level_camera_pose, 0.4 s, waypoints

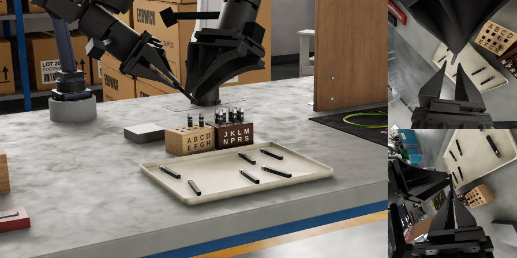R -40 198 1034, 79 57 -24, -60 80 -6, 5. L -5 205 1008, -31 88 -37, 58 48 66, 25. Camera 330, -1 26 97, 100 3 0
R490550509579557476440580494005 L499551502469588463558548566025

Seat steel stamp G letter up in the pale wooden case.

R493549513566575491431565532000 L514557489489588454580535549025
